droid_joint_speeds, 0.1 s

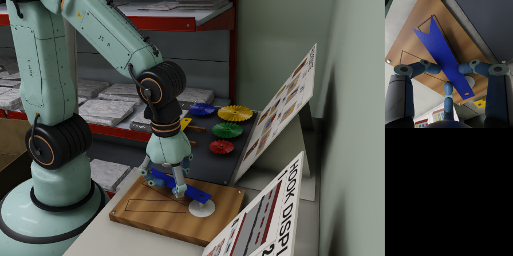R joints 24 -13 133 6 50 -22, 251 -113 43, 0 0 -100, 99 -10 0, 38, tips 0 -25 132, 25 15 133, -24 13 132. Torso joints 153. Camera 319 -653 498, -2 87 -49, 100 0 -5

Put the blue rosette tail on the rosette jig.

[-0.03, -0.02, 0.05, 0.00, -0.04, 0.03, 0.76, 0.000, 0.000, 0.000, 0.000, 0.000, 0.000, 0.000, 0.000, 0.000, 0.000]
